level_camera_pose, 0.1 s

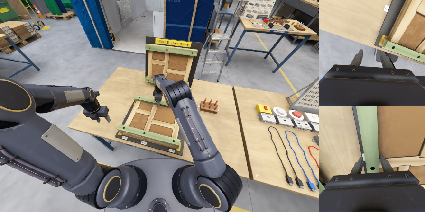R 1 678 556, 0 100 -1, -26 0 -97, 51. L -339 581 334, 0 100 1, 100 0 0, 51. Base. Head 0 53. Camera 773, 0 80 61, 100 0 0
R500669389500600499474500403051 L415645333500600501600500500051 B500500500 E500500

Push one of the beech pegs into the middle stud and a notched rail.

R502664389500600500478500403025
